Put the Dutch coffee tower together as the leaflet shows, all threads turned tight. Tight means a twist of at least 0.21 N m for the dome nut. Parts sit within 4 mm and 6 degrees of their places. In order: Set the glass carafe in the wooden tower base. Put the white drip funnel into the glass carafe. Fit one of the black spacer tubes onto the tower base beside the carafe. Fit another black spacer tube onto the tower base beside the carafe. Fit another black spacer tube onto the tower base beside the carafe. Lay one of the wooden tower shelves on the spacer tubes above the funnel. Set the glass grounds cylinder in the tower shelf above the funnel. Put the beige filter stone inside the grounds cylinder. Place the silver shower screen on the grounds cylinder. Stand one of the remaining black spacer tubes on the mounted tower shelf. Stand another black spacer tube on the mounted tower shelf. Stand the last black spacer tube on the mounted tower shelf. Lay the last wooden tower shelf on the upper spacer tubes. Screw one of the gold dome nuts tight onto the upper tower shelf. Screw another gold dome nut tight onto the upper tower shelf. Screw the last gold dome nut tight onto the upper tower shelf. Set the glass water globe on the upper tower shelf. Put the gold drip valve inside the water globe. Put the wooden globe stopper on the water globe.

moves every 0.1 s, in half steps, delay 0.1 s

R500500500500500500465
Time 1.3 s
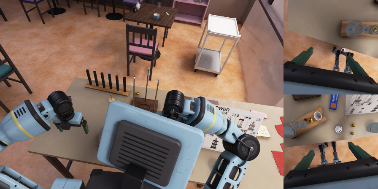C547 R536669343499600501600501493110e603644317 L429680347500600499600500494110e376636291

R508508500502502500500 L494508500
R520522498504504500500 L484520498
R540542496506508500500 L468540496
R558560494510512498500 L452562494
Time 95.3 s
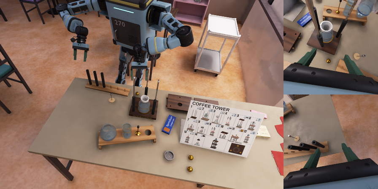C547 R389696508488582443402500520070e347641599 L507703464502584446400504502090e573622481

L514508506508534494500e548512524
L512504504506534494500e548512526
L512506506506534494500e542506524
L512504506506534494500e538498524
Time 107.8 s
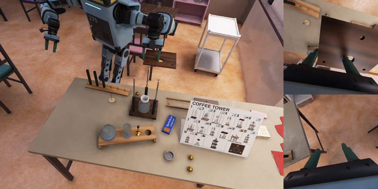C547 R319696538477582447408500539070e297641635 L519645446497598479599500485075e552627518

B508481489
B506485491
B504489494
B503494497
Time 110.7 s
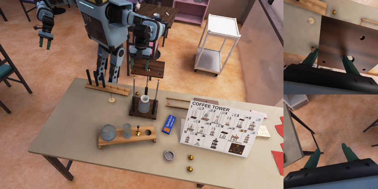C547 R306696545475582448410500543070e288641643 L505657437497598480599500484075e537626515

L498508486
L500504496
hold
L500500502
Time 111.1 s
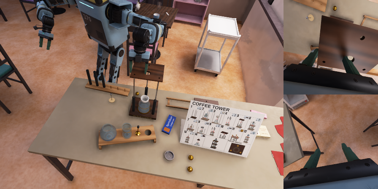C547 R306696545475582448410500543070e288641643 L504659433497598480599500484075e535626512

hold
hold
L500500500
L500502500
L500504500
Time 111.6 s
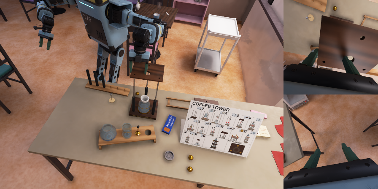C547 R306696545475582448410500543070e288641643 L504659433497598480599500485075e535626512

L500506500
L500508500
L500508500
L500508500
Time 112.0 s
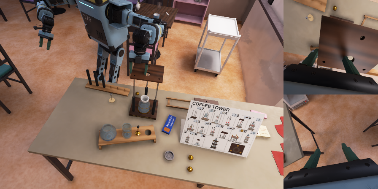C547 R306696545475582448410500543070e288641643 L504661433497598480599500485075e535626512

L500510502
L500510502
L500508500
L500508500
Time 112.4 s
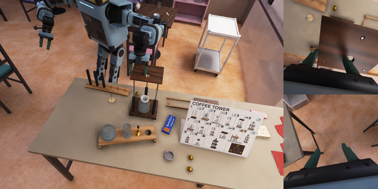C547 R306696545475582448410500543070e288641643 L504663433497598480599500484075e536626513

L500508500
L500506500
hold
hold
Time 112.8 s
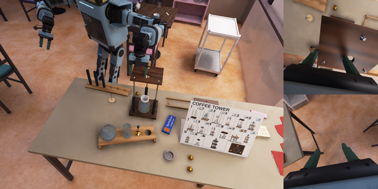C547 R306696545475582448410500543070e288641643 L504665433497598480599500484075e536626513

hold
L500508500e502508504
L500520500
L500534500
L500548500
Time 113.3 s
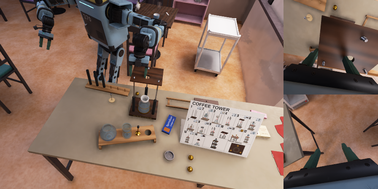C547 R306696545475581448410500543070e288641643 L504667433497598480599500484075e536627513

L500558500
L498562500
L498562500
L498562498
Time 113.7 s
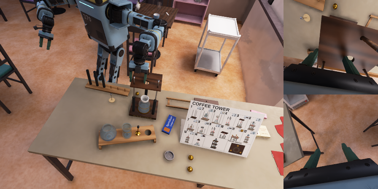C547 R306696545475582448410500543070e288641643 L504680433497598480599500484075e537627514

L500562498e498508498
L500560498
L500560498
L498556498
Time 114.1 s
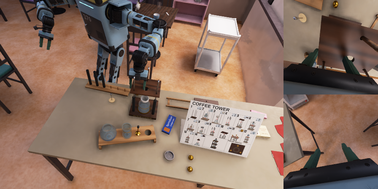C547 R306697545475582448410500543070e288642643 L504694434497598480599500484075e536628514

L498548498
L500538498
L498524496
L498514496500500500511
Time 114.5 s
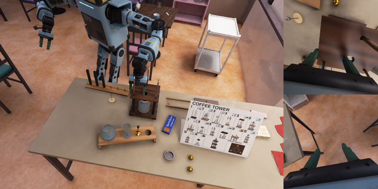C547 R306696545475582448410500543070e288641643 L504705434497598480599500484075e535628512

hold
hold
hold
hold
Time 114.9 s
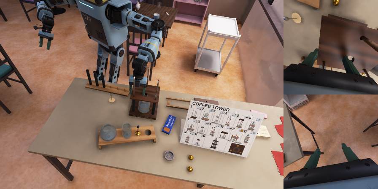C547 R306696545475581448410500543070e288641643 L504706434497598480599500484075e535628511

L500502498500500500500
hold
hold
hold
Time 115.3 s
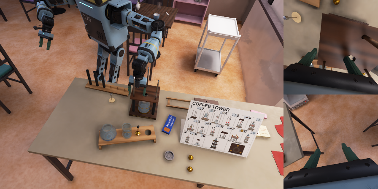C547 R306696545475582448410500543070e288641643 L504707433497598479599500484086e534628511

hold
hold
R518500522 L500490500
R538500544500500500510 L500476502
R544500554 L502456502
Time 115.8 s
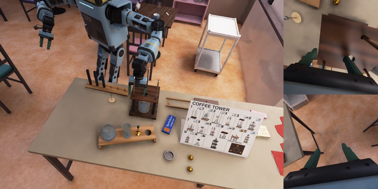C547 R308696547475582448410500543070e288642644 L504706433497598479599500484086e535628511

R540500550 L502440502
R524500528 L500430500
R508500508 L500428500e506504510
L500426500e504506506
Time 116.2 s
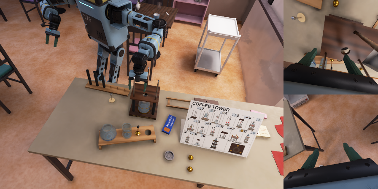C547 R316696557475581448410500543080e288642650 L504693433497598479599500484086e536627514

L500426500
L500426502
L500428502
L500426500
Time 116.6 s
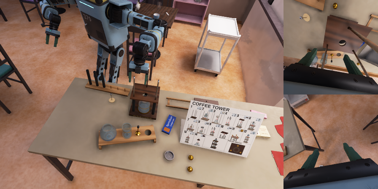C547 R316696557475582448410500543080e289642650 L504677433497598479599500484086e537627515

L498428500
L488434502
L474442504
L448456510
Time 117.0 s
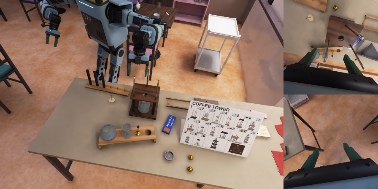C547 R316696557475582448410500543080e289642650 L503661434497598479599500484086e536626513

L422470514500502500500
L406478515500504500500
L400480515500504500500
L398482513500504500500
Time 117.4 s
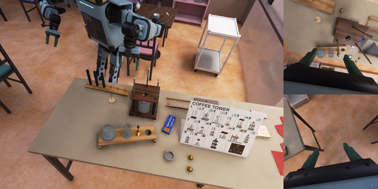C547 R316696557475582448410500543080e289642650 L487653436496598479599500483086e531624506

L398482513500504500500
L398484513
L398484511
L396486511500498500500
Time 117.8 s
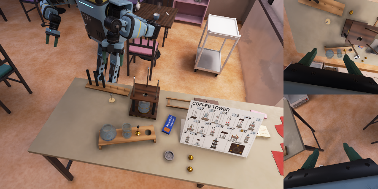C547 R316696557475582448410500543080e289642650 L464649439496598479598500481086e522623496

L396486511500496500500e436482454
L400486509500496500500
L410488507500496500500
L432492508
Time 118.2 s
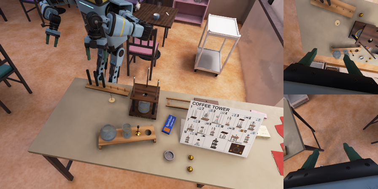C547 R316696557475582448410500543080e288642650 L442646441497598479599500483086e507619486

L458496504
L482498502
L496500500500498502500
hold
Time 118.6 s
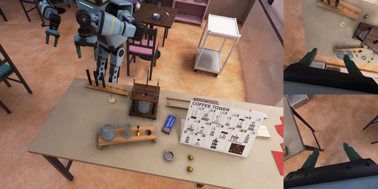C547 R316696557475582448410500543080e288642650 L431645442497598479599499484086e499618482

L500500500
hold
B500501501
B501504502
B501506503
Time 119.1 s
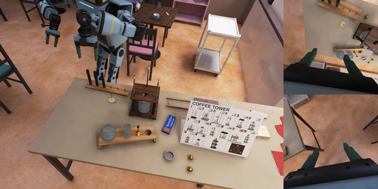C547 R316696556475582448410500543080e288642650 L431645442497598479599500485086e499618482

B501509505
B502511507
B503513508
B503516509
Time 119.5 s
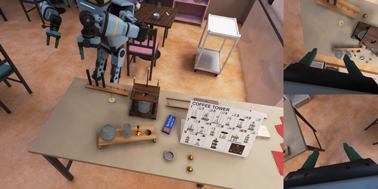C547 R320696551476582447409500541080e290642645 L437645439497598479599500487086e504618480

B503518511
B504520512
B504523513
B504525514
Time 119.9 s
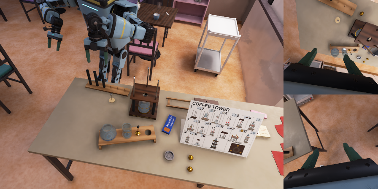C547 R327696541478582447408500538080e294642634 L448645433498598479600500490086e512618477

B505526515
B505528516
B505530518
B506531519
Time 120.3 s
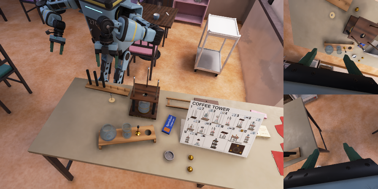C547 R338696527480582446406500534080e300642619 L464645425499598479600500495086e526618472

B506533519
B506534520
B506536521
B506537521
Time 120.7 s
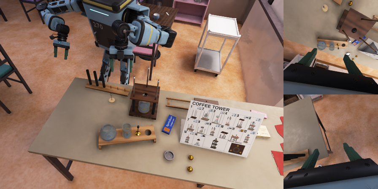C547 R352696511484582445404500528080e309642601 L484645417500598479600500501086e543618467

B506537522
B507538522
B507539523
B507539523
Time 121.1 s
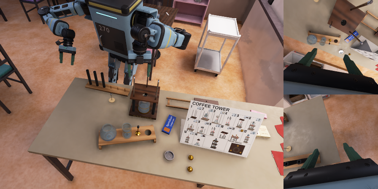C547 R370696493487582443402500521080e320642580 L508645409502598479600500508086e563618463

B506539523
B506539523
B507539523
B507539523
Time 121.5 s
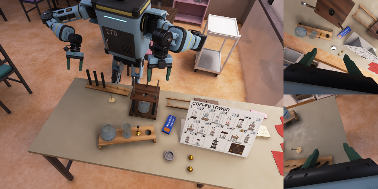C547 R389696477492582443401500514080e333642560 L533645402503598479599500515086e584618460

B507539522
B507538522
B506537522
B506537522
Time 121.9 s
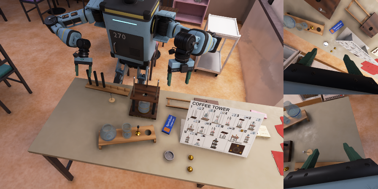C547 R409696461496582442400500507080e348642540 L558645397504598479598500522086e604618458

B506536521
B506535520
B506533519
B506531518
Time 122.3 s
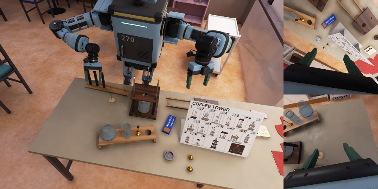C547 R429696449499582442400500501080e362642523 L581645394506598480596500528086e624618459

B505530518
B505528517
B505527516
B504525514
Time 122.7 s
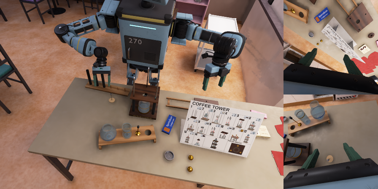C547 R445696439502582442400500495080e376642510 L601645393507598480594500533086e640618460

B504522513
B504520512
B503518511
B503516509
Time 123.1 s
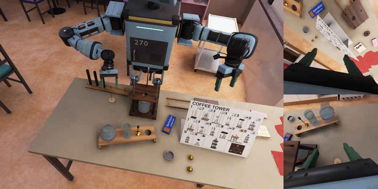C547 R458696433505582442400500492080e386642500 L615645393508598480593500537086e653618461

B503514508
B502512507
B502509505
B501506504
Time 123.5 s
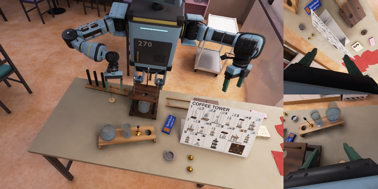C547 R466696429506582443401500489080e393642494 L624645393508598480592500539086e660618462

B501504503
hold
hold
hold
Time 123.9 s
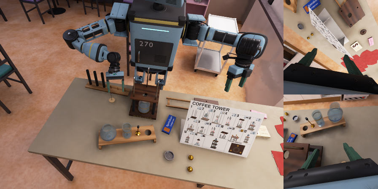C547 R468696428506582443401500488080e395642492 L626645393508598481592500540086e663618462

hold
hold
hold
R504502488504500500500
R510504472508500500500
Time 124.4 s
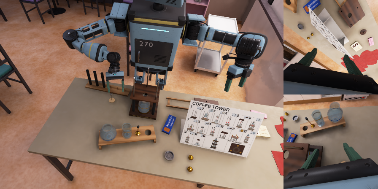C547 R468696428506582442401500488080e395642492 L626645393508598481592500540086e663618462

R520508450512500502500
R528512430518500502500
R533514418520498502500
R533514414522498504500
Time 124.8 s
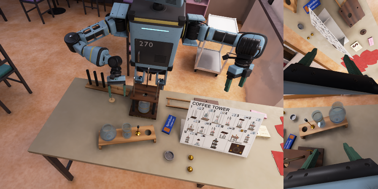C547 R472698418506587450401500489080e401643481 L626645393508598480592500540086e663618462

R533512414522500504500
R535512414522500502500
R535512414522498502500
R533512416522498502500
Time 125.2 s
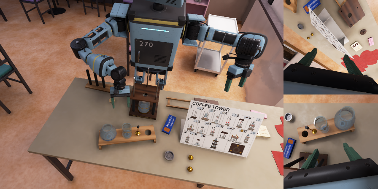C547 R479701398504594466401500488080e416642464 L626645393508598480592500540086e663618462

R528512422520500502500
R526512428516500504500
R520508444512500504500
R514504462510500502500
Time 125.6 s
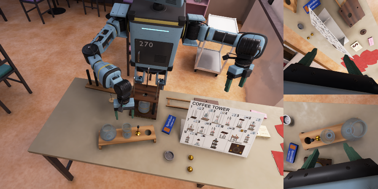C547 R486703381503598482401500487080e437642452 L626645393508598481592500540086e663618462

R506504478
hold
hold
hold
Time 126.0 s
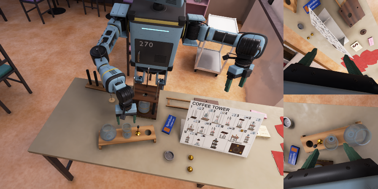C547 R488704376502599487401500487080e447642448 L626645393508598481592500540086e663618462

hold
hold
R500508498
R500518496
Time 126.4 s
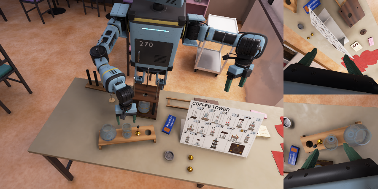C547 R488704375502599486401500487080e446642448 L626645393508598480592500540086e663618462

R500532494
R500544494
R500550492
R500546492
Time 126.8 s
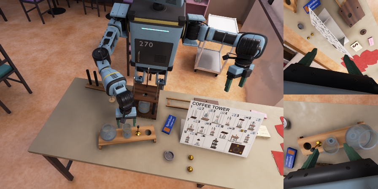C547 R488712374502599486401500487080e449645448 L626645393508598481592500540086e663618462

R500536494
R500522496
R500512500
hold
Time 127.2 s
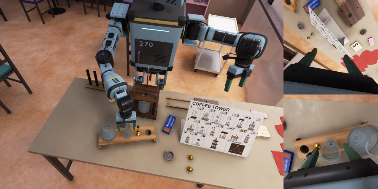C547 R488719373502599486401500487080e453649448 L626645393508598480592500540086e663618462

hold
R500498498500502500474
hold
hold
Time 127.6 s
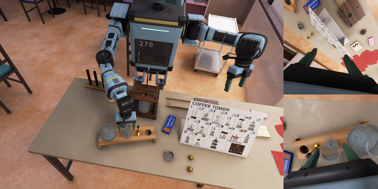C547 R488719373502599486401500488067e453649448 L626645393508598480592500540086e663618462

hold
hold
R500490500
R500478500500500500493
R500460500500500500504
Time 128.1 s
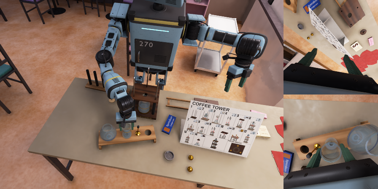C547 R488718373501599486401500488059e453649448 L626645393508598481592500540086e663618462

R500452502
R500456500
R500472500
R500486500
